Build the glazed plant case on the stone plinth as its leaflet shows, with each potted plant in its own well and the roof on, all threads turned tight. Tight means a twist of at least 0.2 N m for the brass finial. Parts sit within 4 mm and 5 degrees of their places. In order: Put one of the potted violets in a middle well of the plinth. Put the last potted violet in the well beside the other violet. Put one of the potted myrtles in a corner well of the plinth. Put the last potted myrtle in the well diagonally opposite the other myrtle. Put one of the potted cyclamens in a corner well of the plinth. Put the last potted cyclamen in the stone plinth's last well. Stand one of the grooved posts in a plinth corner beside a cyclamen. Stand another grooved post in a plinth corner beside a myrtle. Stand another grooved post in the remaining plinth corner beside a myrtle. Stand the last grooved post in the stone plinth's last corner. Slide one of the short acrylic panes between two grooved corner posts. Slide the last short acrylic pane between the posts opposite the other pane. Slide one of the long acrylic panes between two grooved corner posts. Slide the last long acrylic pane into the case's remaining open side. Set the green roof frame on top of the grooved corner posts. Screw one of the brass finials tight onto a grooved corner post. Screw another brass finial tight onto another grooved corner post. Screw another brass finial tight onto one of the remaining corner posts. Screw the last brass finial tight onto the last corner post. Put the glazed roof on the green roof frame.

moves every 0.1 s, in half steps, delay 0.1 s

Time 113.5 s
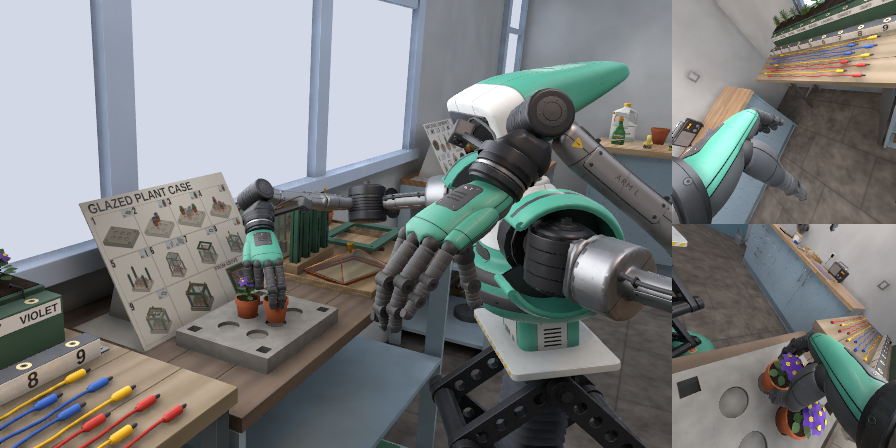C515 R471611533512599490520488403044t515517625i524575625m506575625r490543556l478542551e518580616 L524555402500600500590500545096t515512623i521394624m504394625r487393622l472396602e613557403

R502512501
R502512501
R502512501
R500508500
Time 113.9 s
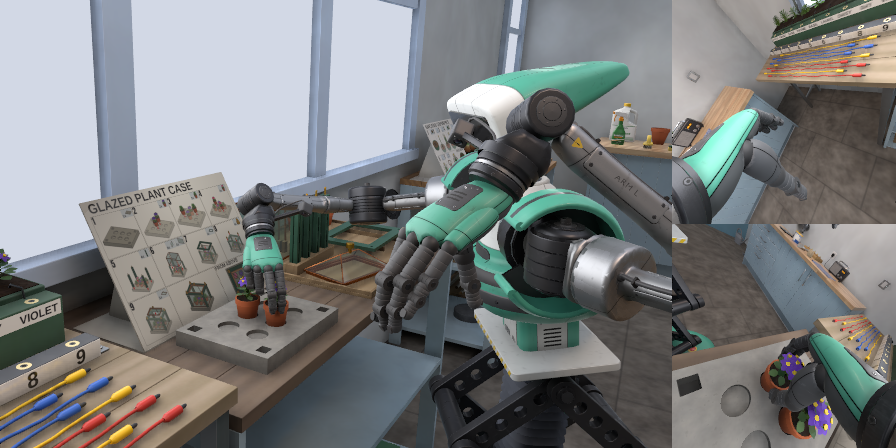C515 R471613533512599490520488403044t515517625i524575625m506575625r490543556l478542551e518581616 L524555402500600500590500545096t515512623i521394624m504394625r487393622l472396602e613557403

hold
hold
R500498500t500512498i500494499m500495498
Rt500504500i500498500m500498500
R500496500t500499500i500501500m500501500
